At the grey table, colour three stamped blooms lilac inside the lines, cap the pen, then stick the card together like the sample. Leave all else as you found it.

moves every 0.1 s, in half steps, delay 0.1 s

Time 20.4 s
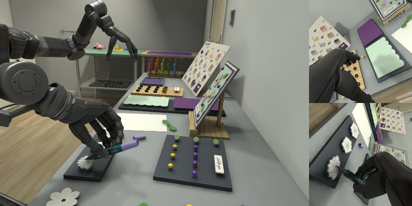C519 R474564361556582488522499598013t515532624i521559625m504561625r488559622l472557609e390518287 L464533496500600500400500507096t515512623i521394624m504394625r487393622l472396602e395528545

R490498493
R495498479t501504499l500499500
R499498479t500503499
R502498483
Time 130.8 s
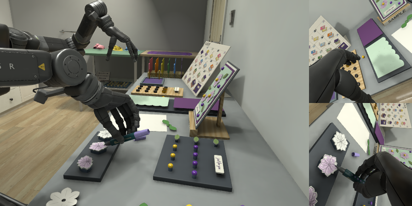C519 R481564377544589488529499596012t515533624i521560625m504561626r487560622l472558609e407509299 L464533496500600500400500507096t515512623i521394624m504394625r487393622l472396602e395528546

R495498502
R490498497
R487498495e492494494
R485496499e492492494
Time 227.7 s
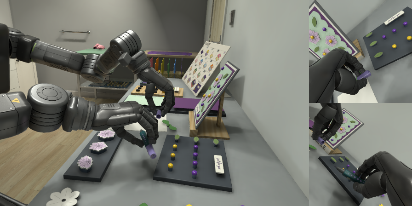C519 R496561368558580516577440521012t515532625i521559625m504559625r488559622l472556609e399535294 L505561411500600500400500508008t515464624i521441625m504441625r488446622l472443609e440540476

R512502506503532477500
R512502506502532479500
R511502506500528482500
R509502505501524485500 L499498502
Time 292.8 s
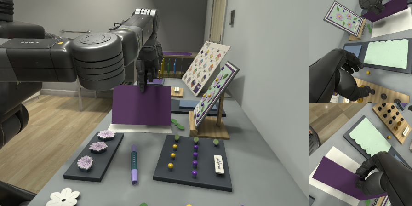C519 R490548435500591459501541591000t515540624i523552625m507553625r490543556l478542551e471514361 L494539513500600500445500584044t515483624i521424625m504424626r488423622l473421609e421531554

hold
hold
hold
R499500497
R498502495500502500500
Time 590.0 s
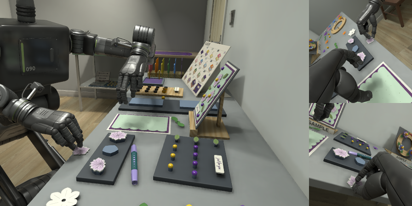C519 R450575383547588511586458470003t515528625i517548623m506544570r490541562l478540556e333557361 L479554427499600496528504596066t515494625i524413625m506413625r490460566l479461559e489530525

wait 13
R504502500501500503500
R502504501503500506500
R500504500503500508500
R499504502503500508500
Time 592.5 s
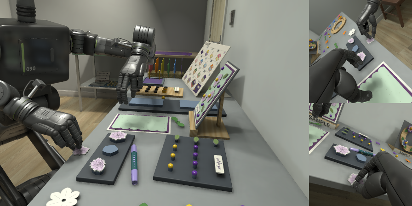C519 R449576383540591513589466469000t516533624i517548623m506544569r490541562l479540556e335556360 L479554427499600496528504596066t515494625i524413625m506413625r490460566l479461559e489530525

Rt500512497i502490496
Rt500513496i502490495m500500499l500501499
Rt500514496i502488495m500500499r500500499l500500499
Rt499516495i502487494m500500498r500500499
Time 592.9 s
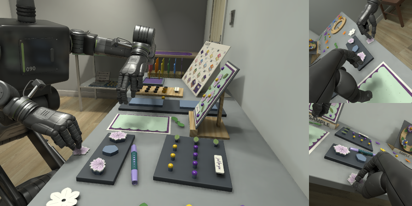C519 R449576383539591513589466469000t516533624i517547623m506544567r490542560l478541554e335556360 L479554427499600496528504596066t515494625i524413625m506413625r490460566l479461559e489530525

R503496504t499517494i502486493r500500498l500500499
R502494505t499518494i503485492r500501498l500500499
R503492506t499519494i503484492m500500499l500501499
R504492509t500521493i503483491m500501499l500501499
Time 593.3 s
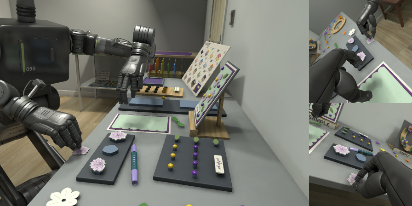C519 R449575383539591513589466469000t516533624i518547623m506544566r490542558l478541553e335556360 L479555426499600496528504596066t515494625i524413625m506413625r490460566l479461559e489530525

R503492511t500522492i503482491m500501498
R504492513t501524491i504481490r500500499l501500499
R506492514t502525491i504479489
R504494513
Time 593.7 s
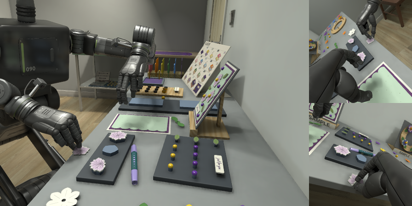C519 R450575383539591513589467469000t512533624i517547624m506545564r490542557l478541552e336556360 L479554426499600496528504596066t515494625i524413625m506413625r490460566l479461559e489530525

R503494511t505526490i504479488m500500499r499501499l500500499
Rt509526490i504483490
hold
hold
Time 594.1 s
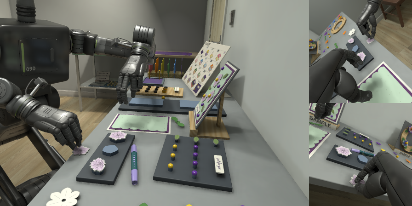C519 R450575384539591513589467469000t509534624i518543622m506545563r490543556l478541551e336557360 L479554427499600496528504596066t515494625i524413625m506413625r490460566l479461559e489530525

R505494507t511526490i503484491r500500499
R506494510
R507494513
R506494514t512527490
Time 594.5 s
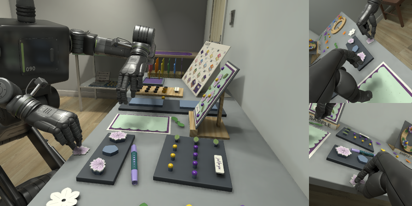C519 R450575384539591513589467469000t509534624i518543622m506545563r490543556l478541551e337557360 L479554426499600496529504596066t515494625i524413625m506413625r490460566l479461559e489530525

hold
Rt515527490
hold
hold
R505496507t516527489
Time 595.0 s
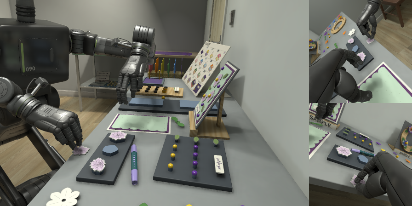C519 R450575385539591513589467469000t508534624i518543622m506545563r490543556l478541551e337557360 L479554426499600496529504596066t515494625i524413625m506413625r490460566l479461559e489530525

R503496504
R503496499t517527489i503485491
R502498496
R501498494
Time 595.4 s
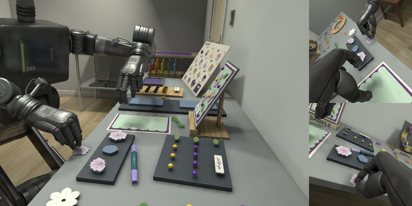C519 R450575384539591513589467469000t510534624i518543622m506545563r490543556l478541551e336557360 L479554427499600496528504596066t515494625i524413625m506413625r490460566l479461559e489530525

R499498493t517528489i503487493
R500496491
R500496491
hold
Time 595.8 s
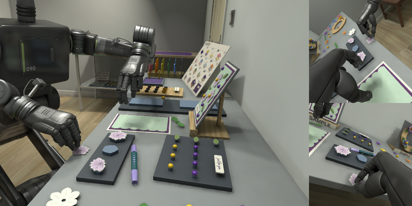C519 R449575383539591514589466469000t512533624i518543622m506545563r490543556l478541551e335556360 L479554427499600496528504596066t515494625i524413625m506413625r490460566l479461559e489530525

hold
hold
R501496494
R501494494
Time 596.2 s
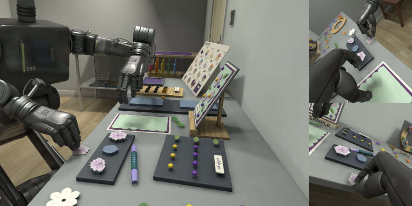C519 R449575383539591514589466469000t513533625i518543622m506545563r490543556l478541551e335556360 L479554427499600496528504596066t515494625i524413625m506413625r490460566l479461559e489530525

R502492492
R500490491
hold
R501490494t513530487i502488493
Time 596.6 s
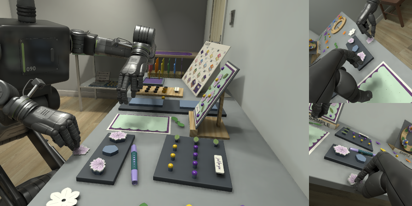C519 R449575382539591514589467469000t515532625i518543622m506545563r490543556l478541551e334555359 L479554427499600496528504596066t515494625i524413625m506413625r490460566l479461559e489530525

hold
hold
R501488494i502486493
R502486492
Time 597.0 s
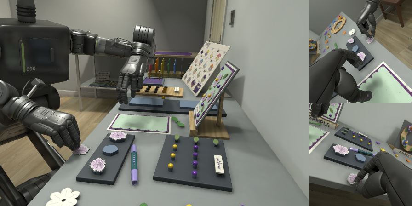C519 R449575382539591514589467469000t516532625i519544623m506545563r490543556l478541551e334555359 L479554427499600496528504596066t515494625i524413625m506413625r490460566l479461559e489530525

R501486489
R501486489
R500486491
hold
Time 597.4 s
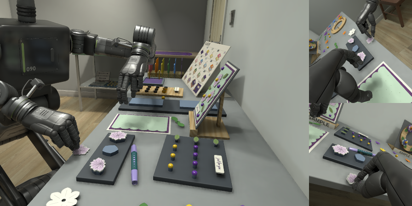C519 R449575381539591514589467469000t518531625i518544623m506545563r490543556l478541551e334555359 L479554427499600496528504596066t515494625i524413625m506413625r490460566l479461559e489530525

Rt509530488
R501486494
hold
R501488494
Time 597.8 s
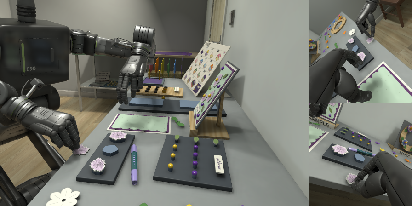C519 R449575381539591514589467469000t519530625i518544623m506545563r490543556l478541551e334554359 L479554427499600496528504596066t515494625i524413625m506413625r490460566l479461559e489530525

R503490495t506531487
R505492496
R506498497t494526489i502489493
R504502500t489515494i502489494
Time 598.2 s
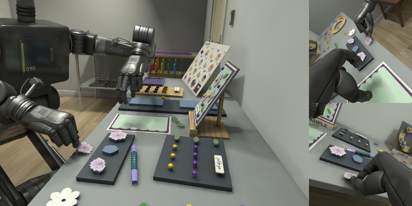C519 R450574380540591513589466469000t529544621i519541622m506545563r490543556l478541551e335554359 L479554427499600496528504596066t515494625i524413625m506413625r490460566l479461559e489530525

Rt488506499i501495498
Rt489504500i501497499
Rt489507498i501493497
R499498502t489511496i501490495
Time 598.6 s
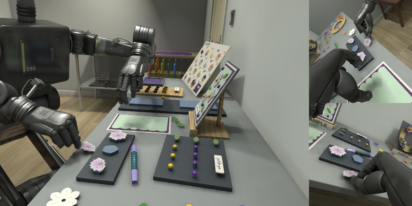C519 R450574380540591513589466469000t528543622i519542623m506545563r490543556l478541551e335555359 L479554427499600496528504596066t515494625i524413625m506413625r490460566l479461559e489530525

Rt489514494i501488493
Rt490515493i502486492
Rt491516492i504484491
Rt490510496i502490495m500501498r500501498l500501499
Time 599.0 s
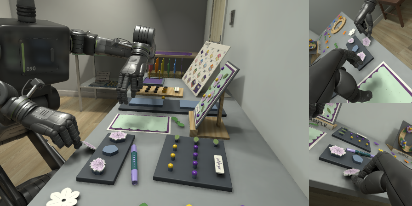C519 R450574380540591513589466469000t528546621i518542622m506545563r490543556l478541551e335555359 L479554427499600496528504596066t515494625i524413625m506413625r490460566l479461559e489530525

Rt489501499i499498499m500501497l500501498
Rt489496501i498503501m500501498
Ri498503501m500499502r500499502l501499501
Rt490497501m500498505r500499504l501499503
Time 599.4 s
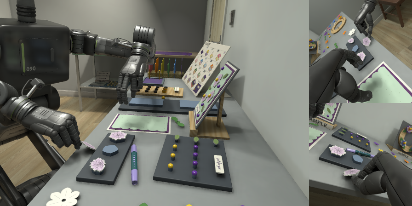C519 R450574380540591513589466469000t527543621i518544623m506546561r490543554l478542549e335555359 L479554427499600496528504596066t515494625i524413625m506413625r490460566l479461559e489530525

Ri498502501m500498505r500499504l501498504
R497498501t491497501m500499504r500499503l501499503
R496502500i497503501m500500503r500499502l501499502
R494504499t491497500r500499502
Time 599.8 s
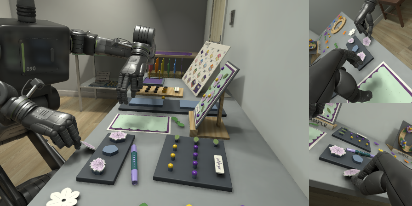C519 R450575380540591513589466469000t528543622i518544623m506544567r490542559l479540554e334554359 L479554427499600496528504596066t515494625i524413625m506413625r490460566l479461559e489530525

R495504497t492497500l500500501
R495502497t492496500i497504501
R495504497i496504501
R494504499i496505501
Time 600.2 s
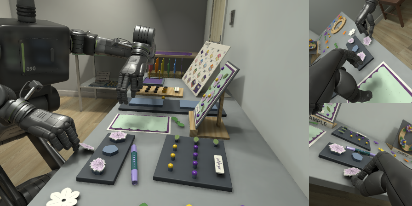C519 R449576379540591513589466469000t527542620i518544623m506544568r490541560l478540555e333554359 L479554427499600496528504596066t515494625i524413625m506413625r490460566l479461559e489530525

R496504500t493496501
R496502500t493486502i495511503m500500507r500499506l501499505
R493502501t493489501i495508502m500499505r500499504l501499504
R490500502m500500502r500500501l501500501
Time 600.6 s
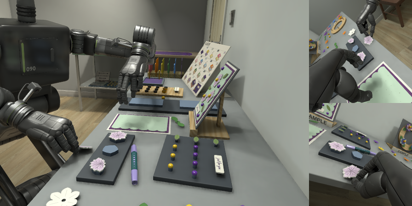C519 R448577378540591513589465469000t522535621i516553626m506544573r490540564l479539558e331554359 L479554427499600496528504596066t515494625i524413625m506413625r490460566l479461559e489530525

R485502503t498505498i499489496m500500497
R485498503t499514496i501482493r500500497l500500497
R482498504t498508499i500490497m500500497r500500497l500500498
R478496507m500500497l500500498
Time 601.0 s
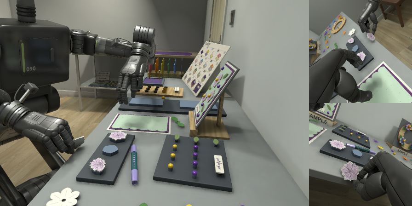C519 R445577379540591513589466469000t520537621i523546624m506544569r490540561l479539556e328552359 L479554427499600496528504596066t515494625i524413625m506413625r490460566l479461559e489530525

R476496508t498505500i494496498m500500497r500500497l501501498
R480496508t497493503i498502501m500500506r500500505l500499505
Rt497497503
Rt497499502i499501500r500500506
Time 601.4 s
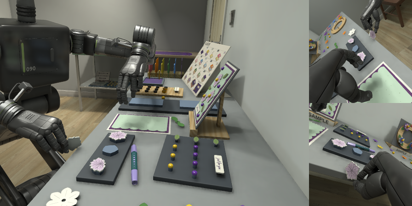C519 R441577380540591513589466469000t517533623i517548624m506543572r490540564l479539558e325550359 L479554427499600496528504596066t515494625i524413625m506413625r490460566l479461559e489530525

Rt499503501
Rt500505500i500501500
Rt499506500i500501500
Rt499506500
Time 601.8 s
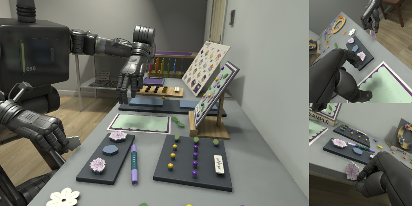C519 R441577380540591513589466469000t516535625i517547624m506544574r490540566l478539560e325550359 L479554427499600496528504596066t515494625i524413625m506413625r490460566l479461559e489530525

Rt500507499
Rt500508499
Rt501507498i501496499m500500499r500500499l500501499
Rm500500497r500500497l501501498
